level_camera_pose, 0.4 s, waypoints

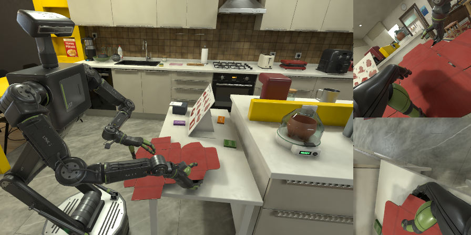R 110 591 660, 65 17 74, 31 83 -46, 57, tips 15 11 124, 21 82 125, 4 83 125, -12 84 122, -27 85 109. L -165 632 831, 46 89 -4, -89 46 5, 96, tips 15 12 123, 21 -106 124, 4 -107 125, -13 -107 122, -28 -104 102. Base. Camera 1394, 1 43 90, 100 -2 0
R527648415565517574531583454057t500500500i500500500m500500500r500500500l500500500 L459658458546589496411546505096t500500500i500500500m500500500r500500500l500500500 B500500500

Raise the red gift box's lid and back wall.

R530648420565517574531583454044t500507500i500493500m500493500r500492500l500494500
